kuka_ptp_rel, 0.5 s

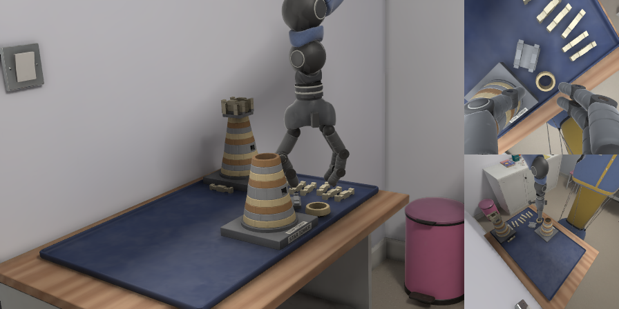R joints 106 36 -124 124 -63 -3 -50, 598 -176 97, -1 0 -100, -73 -69 1, 61, tips 0 -43 176, 15 41 178, -15 41 178. Torso joints 704. Base. Camera -23 945 515, 58 -77 -27, -81 -58 -7

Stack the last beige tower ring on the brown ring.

PTP_REL {A1 -2.75, A2 1.14, A3 -0.17, A4 -0.63, A5 0.36, A6 -2.76, A7 -12.10}
GRIP(61.6)
